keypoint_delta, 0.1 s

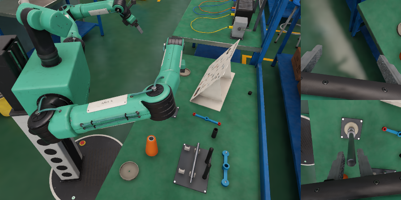R 99 681 813, 0 100 0, 100 0 -5, 26. L -111 630 1320, 41 86 31, 58 2 -81, 110. Base. Camera 921, -2 71 70, 100 2 0

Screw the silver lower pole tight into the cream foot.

R500500500526500498475500501 L500500500 B500500500
